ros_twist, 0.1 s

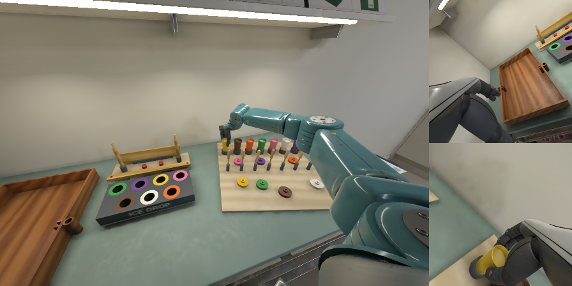R 648 -506 86, 0 0 -100, 93 -35 0, 32, tips 15 22 124, 24 69 125, 7 69 125. L 389 391 315, 0 0 -100, -100 0 0, 96, tips 15 12 123, 21 -106 124, 4 -106 125. Base. Head -38 33. Camera 172 -55 502, 66 -52 -54, -62 -79 0

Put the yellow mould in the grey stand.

right_twist: {linear: {x: -0.001, y: 0.014, z: 0.133}, angular: {x: 0.00, y: 0.00, z: 0.00}}
right_gripper: {position: 0.017}
right_thumb: {thumb_x: 0.000, thumb_y: 0.000, thumb_z: 0.000}
right_index: {index_x: 0.000, index_y: 0.000, index_z: 0.000}
right_middle: {middle_x: 0.000, middle_y: 0.000, middle_z: 0.000}
left_twist: {linear: {x: 0.000, y: 0.000, z: 0.000}, angular: {x: 0.00, y: 0.00, z: 0.00}}
left_gripper: {position: 0.096}
left_thumb: {thumb_x: 0.000, thumb_y: 0.000, thumb_z: 0.000}
left_index: {index_x: 0.000, index_y: 0.000, index_z: 0.000}
left_middle: {middle_x: 0.000, middle_y: 0.000, middle_z: 0.000}
cmd_vel: {linear: {x: 0.000, y: 0.000}, angular: {z: 0.00}}
head: {pan: 0.00, tilt: 0.00}
